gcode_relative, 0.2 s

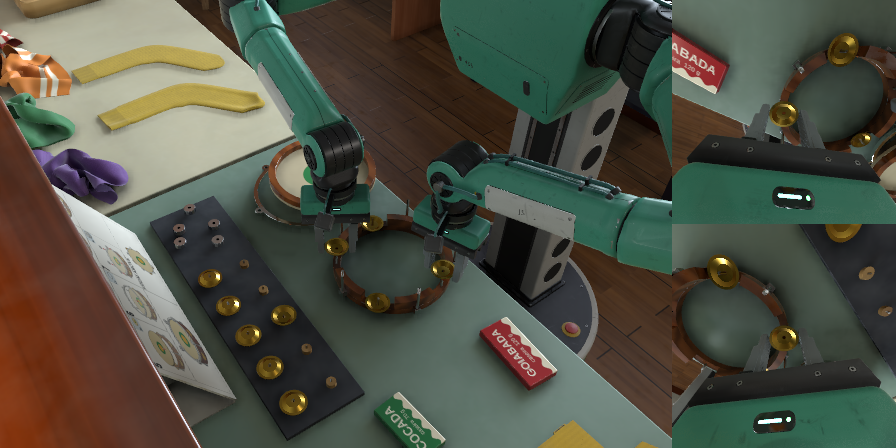R 533 44 60, 0 1 -100, 82 -57 -1, 42. L 421 195 67, 0 -1 -100, 32 -95 1, 42. Base. Camera 967 676 877, -40 -58 -71, -82 58 -1

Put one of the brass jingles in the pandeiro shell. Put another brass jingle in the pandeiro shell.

T1 G91 G1 X-0.1 Y0.5 Z-10.0 A0.0 B0.0 C0.0 S34.5
T2 G91 G1 X-1.8 Y0.5 Z-13.9 A-0.4 B0.1 C0.3 S34.5
